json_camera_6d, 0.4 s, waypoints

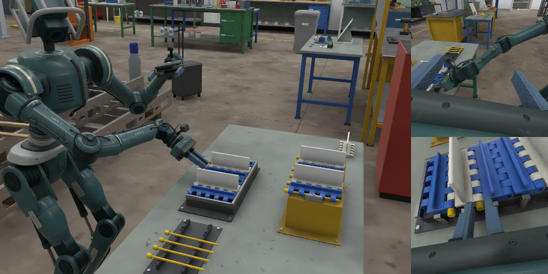R -7 99 1495, 78 62 -7, -36 35 -87, 17. L -171 -248 1648, -17 47 -87, -96 12 25, 110. Base. Camera 709, 2 -93 -37
{"right": {"position": [-0.007, 0.099, 1.495], "rotation": [0.512, -0.703, -0.493, -0.358, 0.347, -0.867], "gripper": 0.017}, "left": {"position": [-0.171, -0.248, 1.648], "rotation": [-0.222, -0.875, -0.430, -0.961, 0.121, 0.250], "gripper": 0.110}, "base": [0.000, 0.000, 0.000]}

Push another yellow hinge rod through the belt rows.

{"right": {"position": [-0.051, 0.094, 1.440], "rotation": [0.514, -0.702, -0.493, -0.358, 0.347, -0.867], "gripper": 0.025}, "left": {"position": [-0.171, -0.248, 1.647], "rotation": [-0.222, -0.875, -0.430, -0.961, 0.121, 0.250], "gripper": 0.110}, "base": [0.000, 0.000, 0.000]}
